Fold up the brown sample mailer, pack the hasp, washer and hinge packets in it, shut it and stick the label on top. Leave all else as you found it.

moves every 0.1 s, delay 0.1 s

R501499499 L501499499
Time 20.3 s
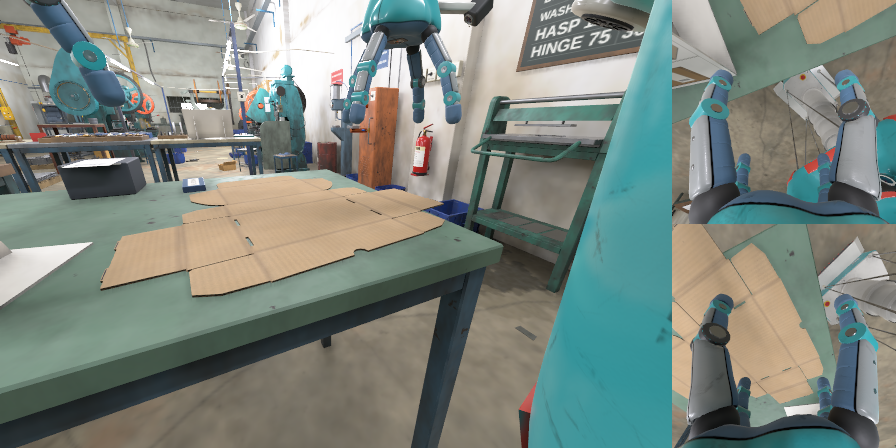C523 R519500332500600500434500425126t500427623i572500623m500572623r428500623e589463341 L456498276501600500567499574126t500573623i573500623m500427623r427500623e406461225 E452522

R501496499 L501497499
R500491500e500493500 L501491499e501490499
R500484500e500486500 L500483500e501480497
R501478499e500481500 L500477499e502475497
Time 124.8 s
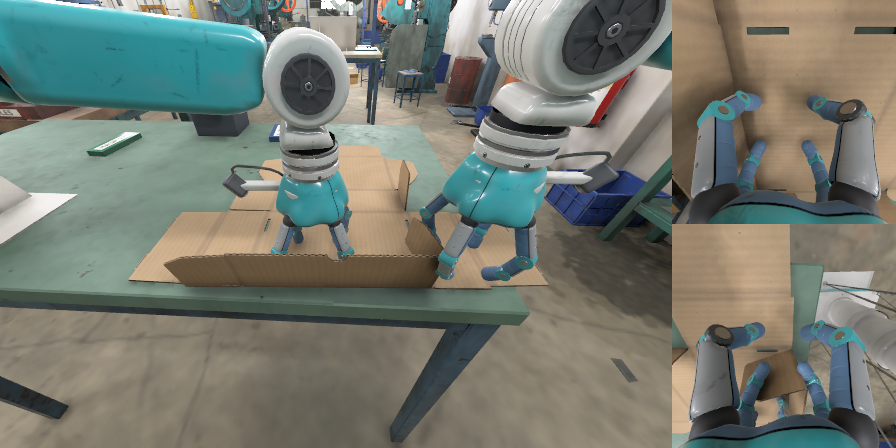C540 R538556298500600500428500430062t500461623i537500623m500536623r463500622e607492285 L495565308500600499430501571068t500541623i541500623m500460623r460500623e425501289 E500540

R487499502r498500501
R487499501r499500501 Lm500496501
R487499501t500505500i495500500r504500500 Lr495500501
R487499500r505500500
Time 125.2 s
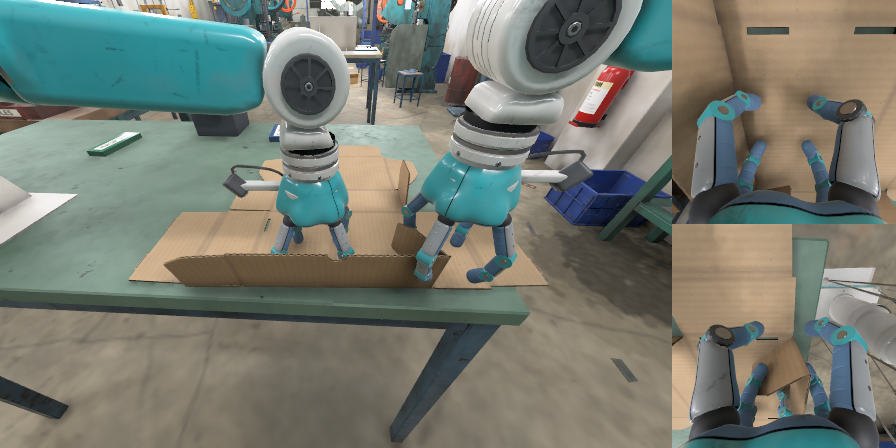C540 R532556298500600500429500430061t500464623i537500623m500538623r463500624e602493287 L495565308500600500430501571068t500541623i541500623m500460623r460500623e425501289 E500540

R489500499t500505500i494500500r506500500
R490500499t500501499i497500499m500496499r503500499
R491499499t500509497i487500496m500485496r512500496
R491499498t500518494i475500490m500472490r524500490 Lm500495501r494500501
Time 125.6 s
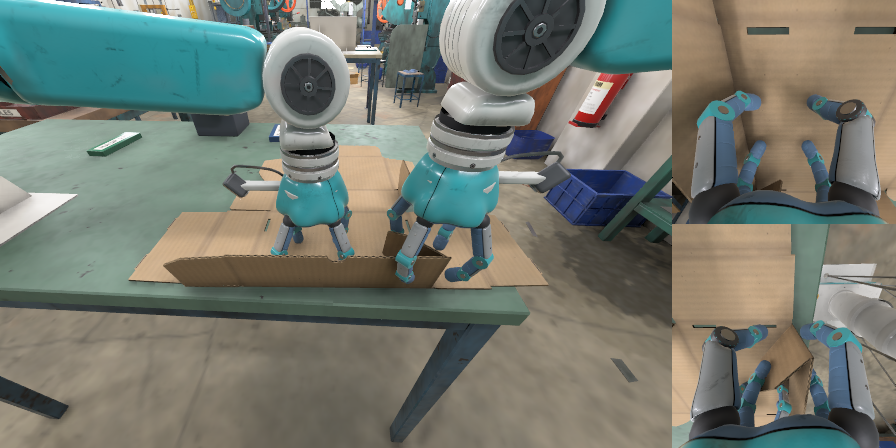C540 R527556298500600500429500430052t500469622i531500623m500534623r470500622e598494288 L495565308500600500430500571068t500541623i541500623m500460623r460500623e425501289 E500540

R492499499t500526489i465500481m500462482r534500482
R493499500t500521490i468500481m500468483r529500483
R494499500t500513495i478500489m500480490r518500491 Li500500501
R493498500i479500489m500480490r517500492
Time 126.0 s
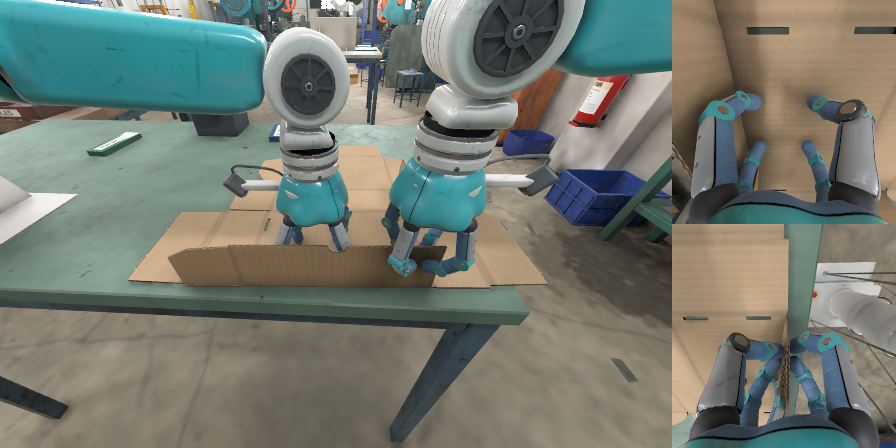C540 R525556297500600500428500430009t500492614i514500617m500514616r489500615e595494289 L495565308500600500430500571068t500541623i541500623m500460623r460500623e425501290 E500540

R492498499t500506498i477500486m500478487r519500489 Lr493500501
R491499499t500507496 Li499500500m500494501
R491500499t500505496i478500485m500479486r518500488
Rt500503498i481500488m500482489r515500491
Rt500502499i483500490m500484491r513500493 Lm500494502
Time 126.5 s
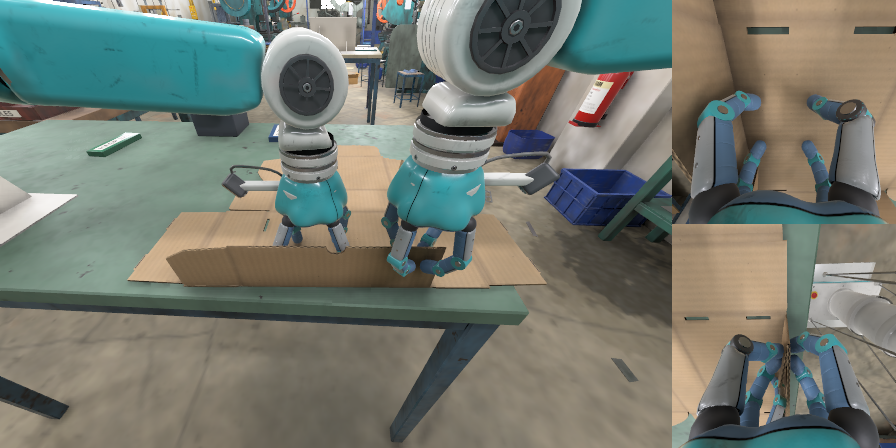C540 R525556297501600500428501431008t500492615i514500619m500514618r490500616e595494289 L495565308500600500430500571068t500541623i541500623m500460623r460500623e425501289 E500540

Rt500501500i484500491m500485492r512500494 Li500500501r492500501
Ri485500491m500486492r511500494
Rt500499500i486500492m500488493r510500495 Lm500493502
Rt500499500i488500493m500489494r508500496 Li499500501
Rt500498501i489500494m500490495r507500497
Rt500499501
Rt500501500i487500493m500489494r509500496 Lm500492502r492500501
hold
Rt500501500i488500494m500490495r508500496 Lr491500501
Rt500499500i489500494m500491495r507500496
Rt500498501i490500495m500492496r506500497
Ri491500496m500493497r505500498 Lm500491502
Ri491500495m500492496
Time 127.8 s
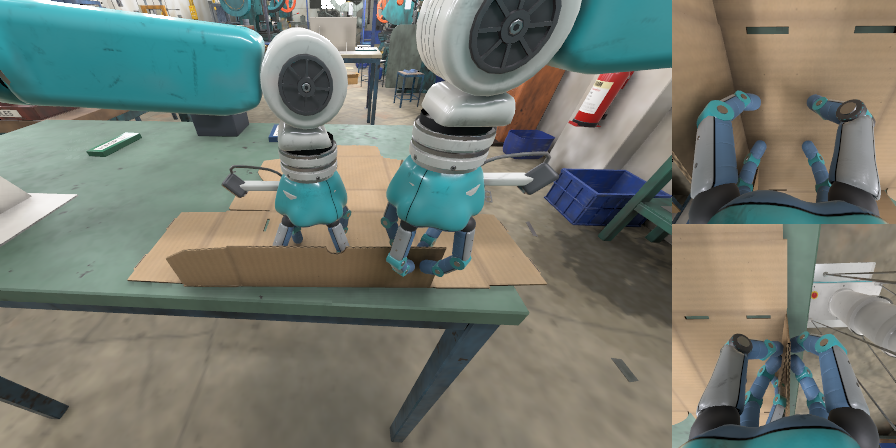C540 R525556297501600500428501431012t500489618i514500619m500514619r490500617e595494289 L495565308500600500430501571068t500541623i541500623m500460623r459500623e425501289 E500540

Ri490500495r506500497
Lr491500502
hold
Lm500490502
Rr505500497
Ri491500495 Lr491500501
hold
Ri490500495 Lm500489502
Rt500501499r506500497
Ri490500494
Rm500491495 Li498500501
Ri490500495m500492496 L500512498500500501500
R494499500t500496502i496500498m500497499r501500500 Lm500488501
R495498501t500490505i504500502m500505503r492500504
R498496502t500487506i509500504m500509504r487500506
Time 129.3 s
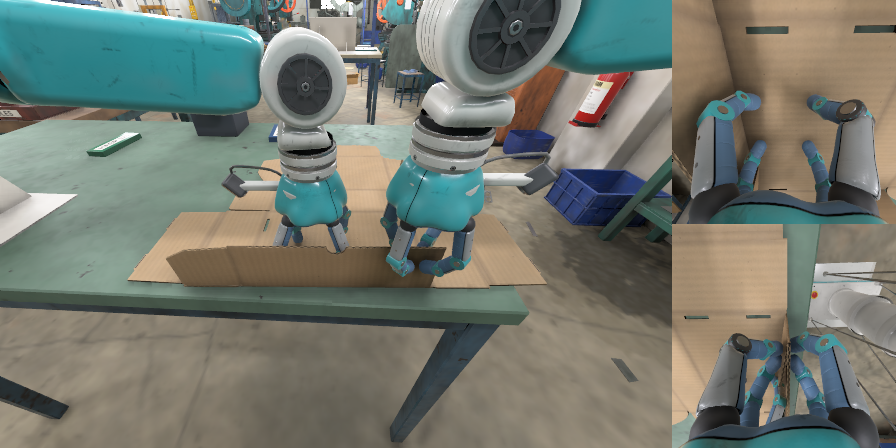C540 R525556297501600500428501430013t500488618i514500619m500514619r489500617e595494289 L495565308501600500430501572068t500541623i541500623m500460623r459500623e425501289 E500540

R502494503t500486505i515500505m500515505r482500506
R507494503i515500503m500515503r483500504 Lm500488501r491500500
R508493503i512500502m500512502r486500502 Lm500488501
R508491504t500498500i504500500m500508501r490500501
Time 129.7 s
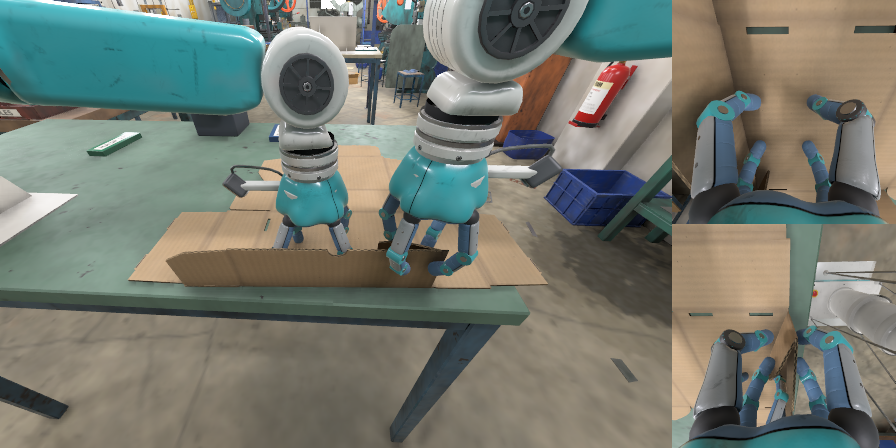C540 R526553297500600500429500430042t500473623i528500624m500529624r472500624e597492289 L495565308501600500430501572068t500541623i541500623m500459623r458500623e425501289 E500540

R508490504i499500499m500504500r498500500
R508488503i496500499m500501500r504500499
R506486503m500497499r506500499 Lr495500501
R505484504m500495499 Lm500487501
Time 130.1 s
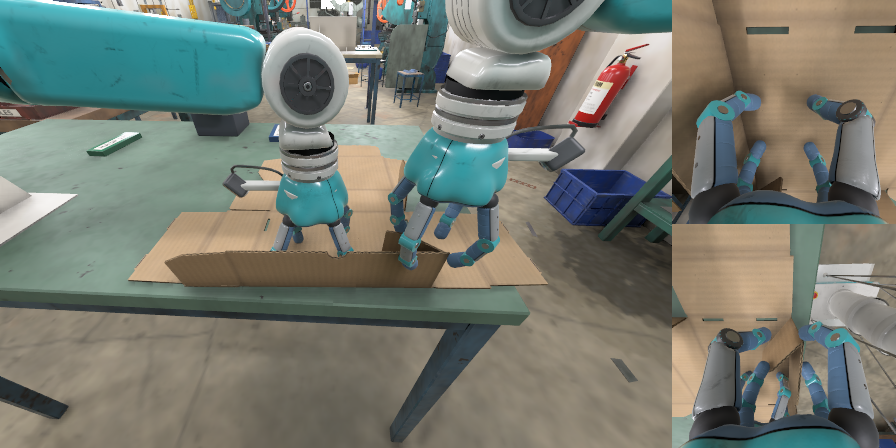C540 R529549298500600500429500430050t500472623i529500623m500536624r468500624e600489289 L495565308501600499430501571068t500541623i541500623m500459623r456500623e425501289 E500540

R504485504m500493499 Lr496500501
R502491502m500494499 Lr497500501
hold
Lr498500501
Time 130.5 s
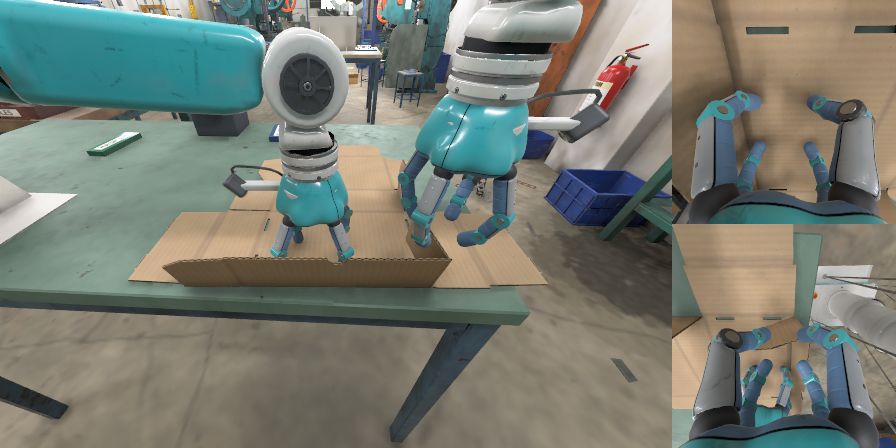C540 R530544299500600500429500430044t500472623i528500623m500530623r471500623e601487289 L495565308501600499430501571068t500541623i541500623m500459623r456500623e425501289 E500540

hold
Lr499500501
hold
Rt500502500i498500500m500499500r502500500 L499511499t500498500i497500501m500492501
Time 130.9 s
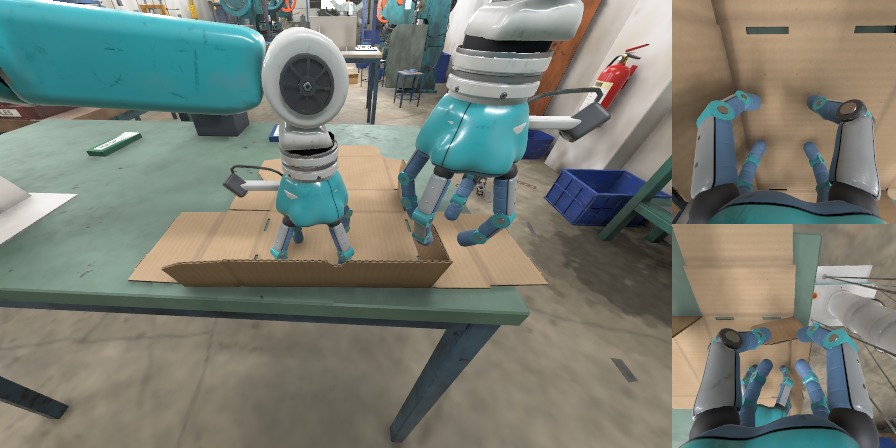C540 R530544299500600500429500430043t500472623i528500623m500528623r472500623e601487289 L495565308501600499430501572068t500541623i541500623m500459623r456500623e425501289 E500540

R490500494502500500500t500504499i495500499m500495499r506500499 L496494504t500490500i489500500m500503500r510500500
R476499485506500500500t500501500i499500500m500499500r501500500 L491471511t500490500m500507500r512500500
R469498480508500500500t500505498i493500498m500493498r507500498 L482455521t500495500i494500499m500512499
R471498480508500500500t500500501i500500501m500500501r500500501e471502508 L472456526t500497500i496500500m500505500r506500500
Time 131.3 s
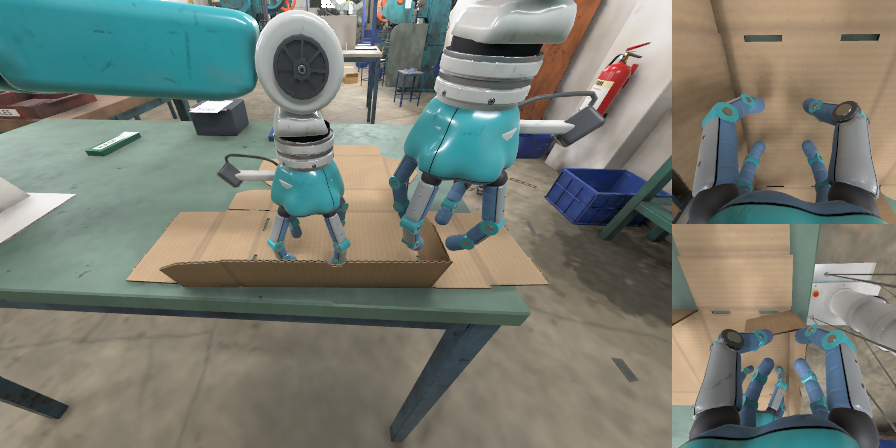C540 R523544295500600506429504430038t500475623i525500623m500526623r475500623e594488291 L492557311500600499430500572057t500533623i533500623m500462624r464500623e421495291 E500540

R476499485507500500500t500503499i495500499m500495499r505500499e474500507 L464465529m500505500r504500500
R481499490506500500500t500498501i502500501m500501501r498500501 L458472532t500496499i495500499m500504499r505500499
R485499493504500500500 L456478531500500498500t500501500i501500500m500502500r501500500
R489499495m500502501 L459481527500501494500t500501500m500501500
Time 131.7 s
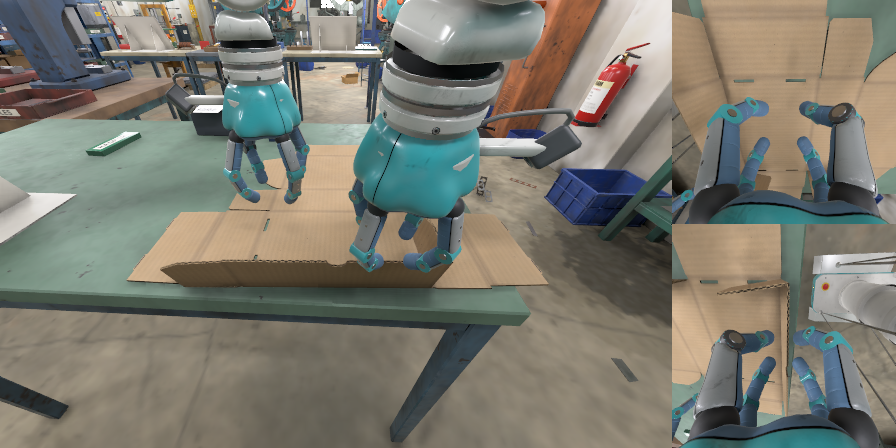C540 R514544290500599515429511431034t500476623i523500623m500523623r477500623e584488293 L476543324500600500430500572049t500530623i529500623m500468623r470500623e409487290 E500540

R494507499501500500500 L460485524499502488500r498500500
R498517503t500501500i499500500m500499500r502500500 L460487524498503481500i501500500
R500522506t500504499i495500498m500495498r505500498 L460489523497504475500
R501522508t500501500i499500500m500499500r501500500 L461491521497505469500
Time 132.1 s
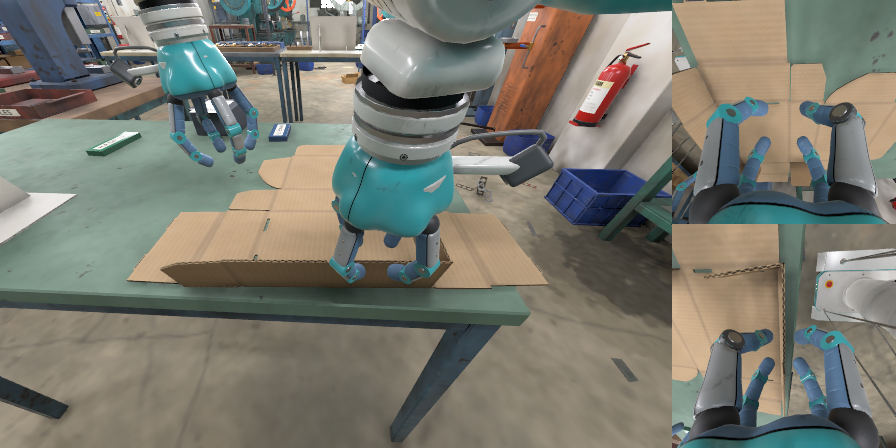C540 R512549291500599517429512431036t500475623i524500623m500524623r476500623e582492293 L459537335523597497435517574050t500532623i532500623m500468623r468500623e394487284 E500540

R501516506t500505500i496500500m500496500r505500500 L462493519498505465500
Rm500497501r503500501 L463496518498505463500
R500500500t500504500i496500500m500496500r504500500 L473498512499505470500
Rt500505500i496500500m500495500r505500500 L488499505500503485500
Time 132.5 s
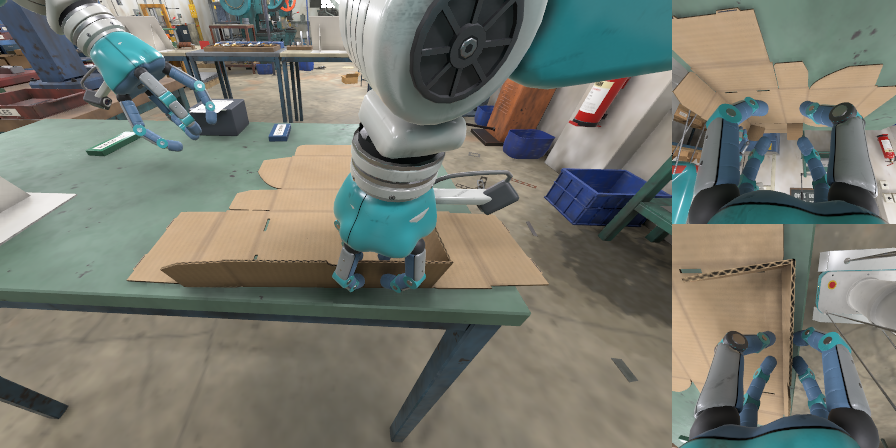C540 R512555293500599516429512431027t500480623i520500623m500520623r480500623e583494292 L444534344567573491458549576050t500532623i531500623m500468623r468500623e390495278 E500540

Ri496500500m500495500r505500500
Rt500504500i496500500m500495500r505500500 L501499499500500500500
Rt500505500i496500500m500495500r505500500
Ri496500500m500495500r505500500 L500499499
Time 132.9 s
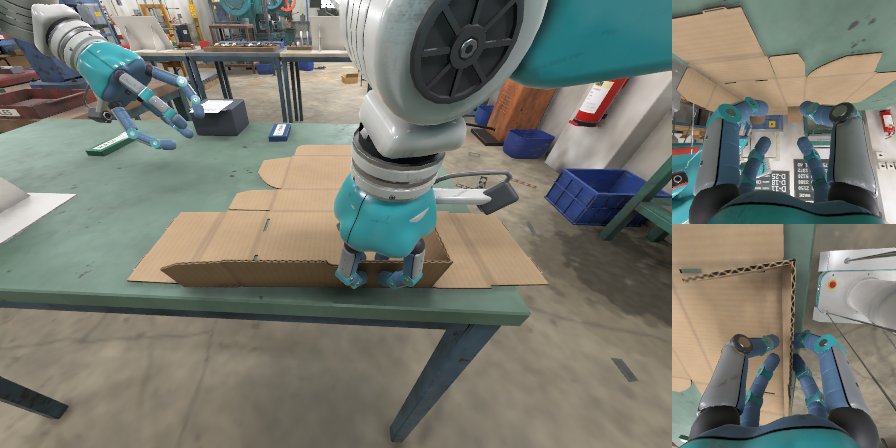C540 R512555293500599516429511431018t500485623i516500623m500516623r485500623e583494292 L443534345573568489463552577050t500532623i531500623m500468623r468500623e390496279 E500540

Rt500505500i496500500m500494500r505500500
Rt500505500i495500500m500494500r505500500
Rt500505500i495500500m500494499r506500499
Rt500505500i495500500m500498499r506500500
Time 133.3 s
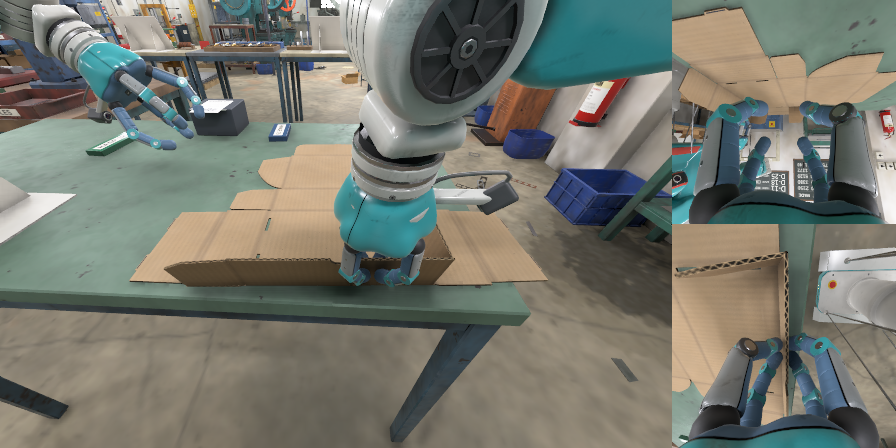C540 R512555293500599516429511431008t500490623i512500623m500511624r490500624e583494292 L443534345573568489463552577050t500532623i531500623m500468623r468500623e390496279 E500540

Rt500499500i497500500r501500500
Rt500510493i485500491m500483490r515500490
Rt500520485i473500478m500469477r528500477
Rt500526479i466500468m500463467r535500467
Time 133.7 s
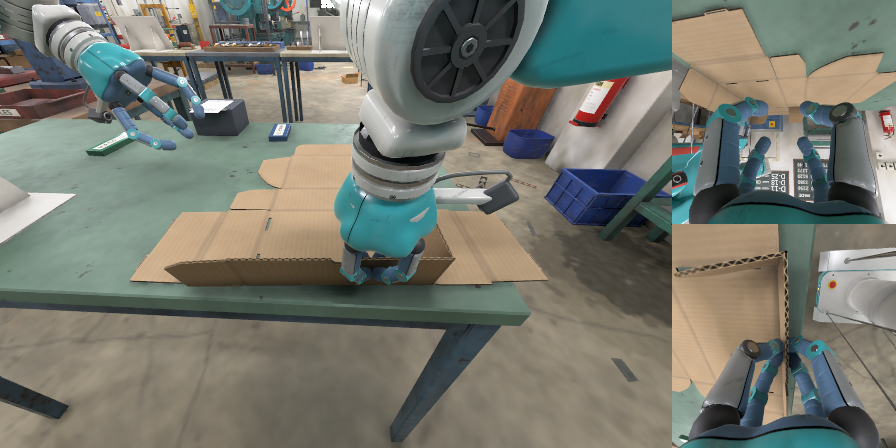C540 R512555293500599517429512431003t500493622i508500622m500509623r493500623e583494292 L443534345573568489463552577050t500532623i531500623m500468623r468500623e390496279 E500540

Rt500524481i468500470m500465468 L500498498
Ri469500472m500466470
Rt500523482r534500469
hold
R500498499 L501503499
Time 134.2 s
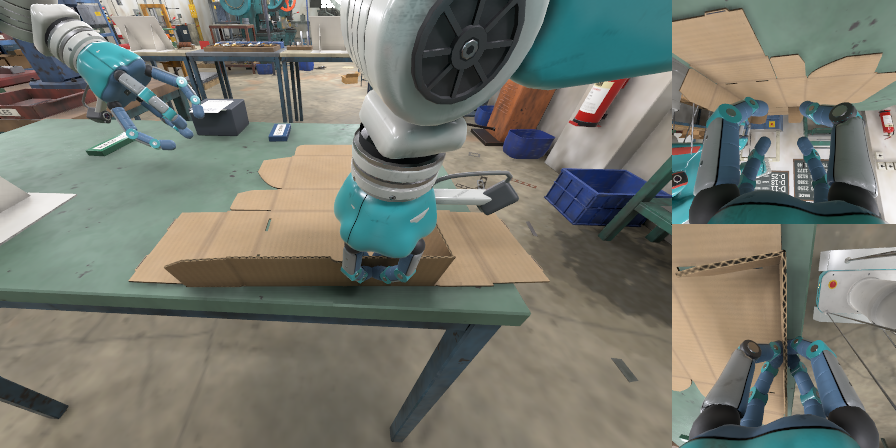C540 R512555293500599517428511431001t500493622i508500622m500508622r493500623e583494292 L443534344573568489463552577050t500532623i531500623m500468623r468500623e390496278 E500540

R501493499500499501500 L507522499e507507502
R502487499500499503500 L514541499
R502484499500500504500 L515545499
R502484499500500504500 L512539499
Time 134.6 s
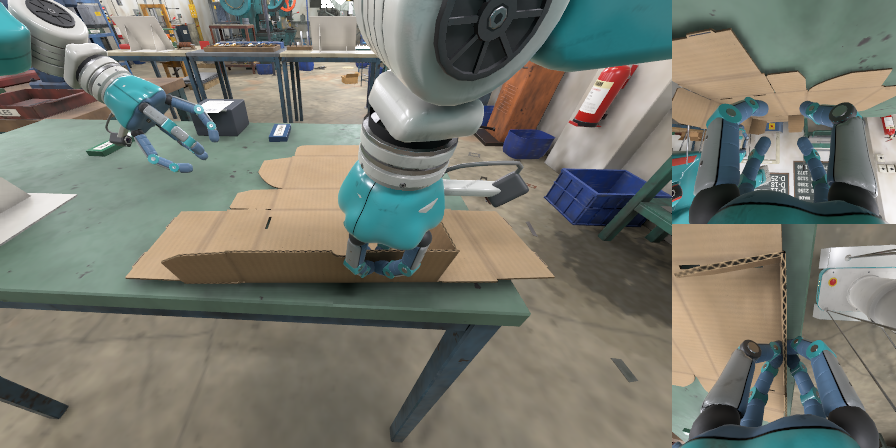C540 R512551293496599517429509431001t500493622i508500622m500508622r493500623e585492292 L447549344573568489463552577050t500532623i531500623m500468623r468500623e395502279 E500540

R502484499500500504500 L508530499
R502485499500500503500 L507524498500500501500
R501490500 L505517499
R500496500500500501500 L504512499
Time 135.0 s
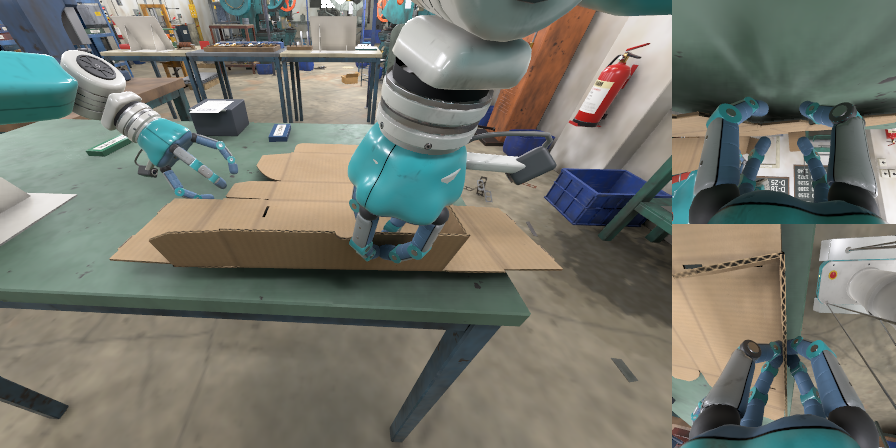C540 R513546293492598517428506431001t500493622i508500622m500508622r493500623e588490292 L451560344572568489462552577050t500532623i531500623m500468623r468500623e402506280 E500540

R500498499 L509506500
L515501499
L518500499
Rt500523483m499466470r534500468 L518500499t500502501i501500500
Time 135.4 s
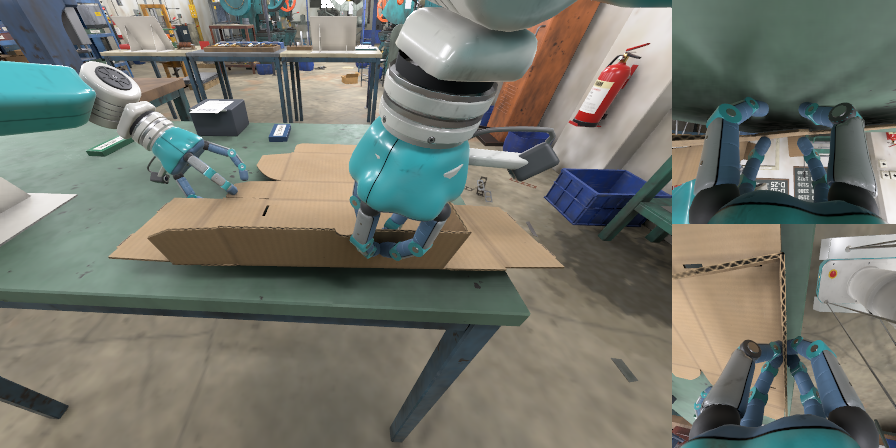C540 R513545293491598516428505431001t500493622i507500622m500508622r493500623e589490292 L456562345572568489462552577049t500530622i531500623m500468623r468500623e404507281 E500540

L518500499
R500500499501500500500 L517500499t500503501
R498508499501500498500 L511500499i502500501
R497515499500500496500 Lt500504501
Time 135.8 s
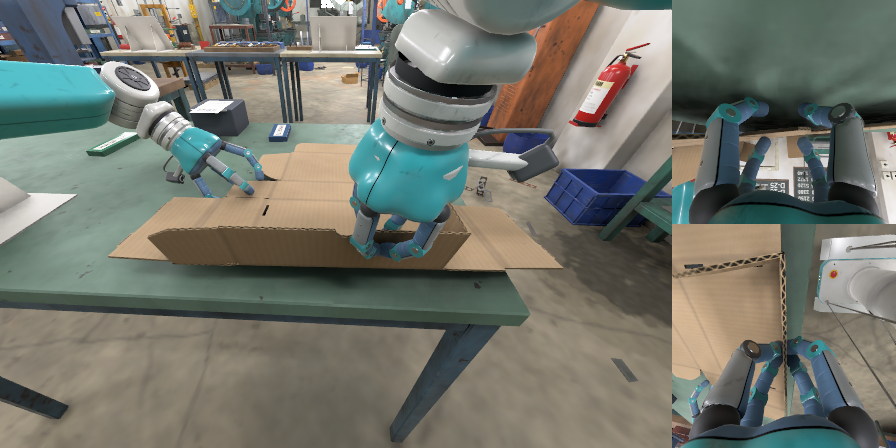C540 R513547293493598517428507431001t500493622i508500622m500508622r493500623e587490292 L462562345572568489462552577048t500530623i531500623m500468623r468500623e407508281 E500540

R497517500500500495500
R498515500500500496500 Lt500505502
R498511499500500497500 Li502500501
R499507499500500498500t500518488i475500481m499473479r528500477
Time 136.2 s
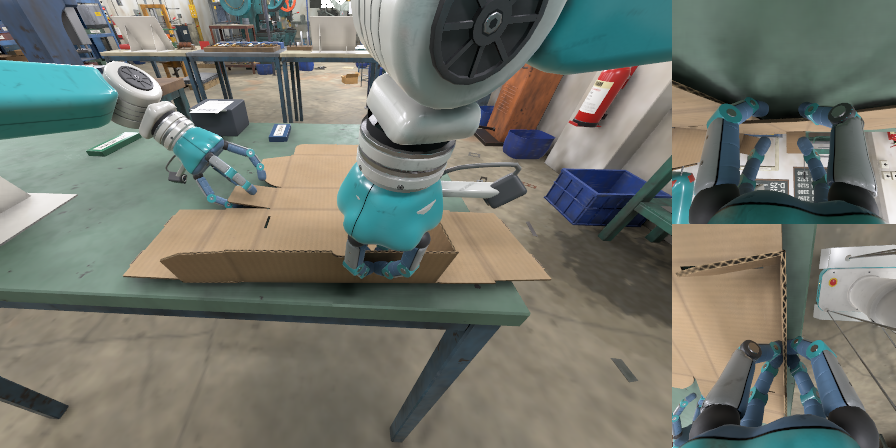C540 R512554293499599517429511431001t500493622i508500622m500508622r493500623e583493292 L462562345572568489462552577049t500530623i531500623m500468623r468500623e407508282 E500540

Rt500506497i490500495m500490495r511500494 Lt500505501
R500500500500500499500t500499500i501500500m500501500r499500500 Lt500506501i502500500
Rt500498500i502500500m500502500r498500500
Rt500497499i503500499m500503499r497500499
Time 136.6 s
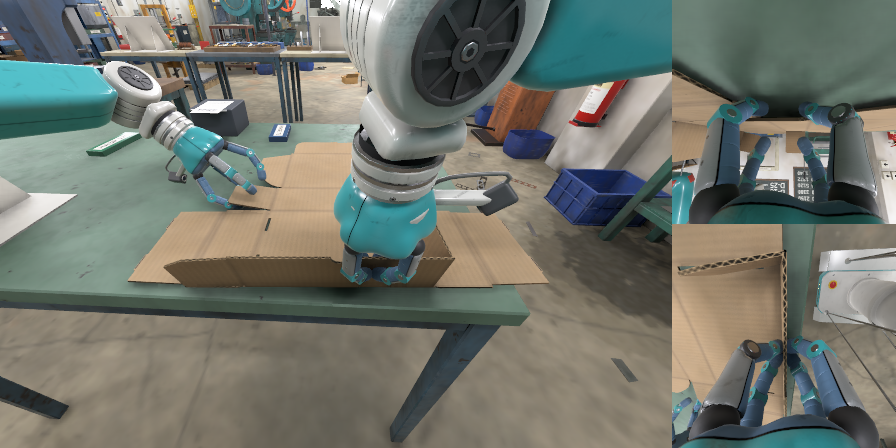C540 R512555293500599517429512431005t500491623i510500623m500510623r491500623e582494292 L462562345572568489462552577049t500531623i532500623m500468623r468500623e407508282 E500540

Rt500496499i503500499m500504499r496500499 Lt500506501i502500500
Rt500488500i512500500m500512500r487500500
Rt500487501i514500501m500513501r485500501
Rt500492501i509500501m500509501r490500501 Lt500507501
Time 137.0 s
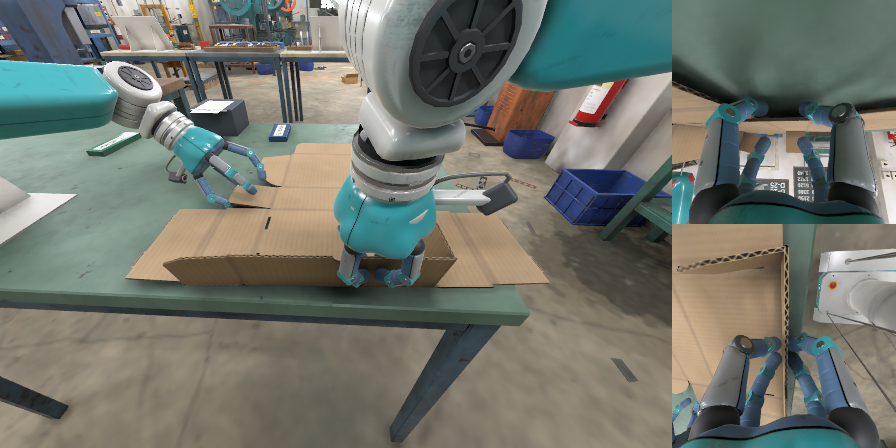C540 R512555293500599517429512431023t500481622i518500622m500518623r482500622e582494292 L462562345572568489462552577049t500531623i532500623m500468623r468500623e407508282 E500540

Ri503500501m500504501r496500501
hold
Rm500499500r501500500 Lt500507502
hold
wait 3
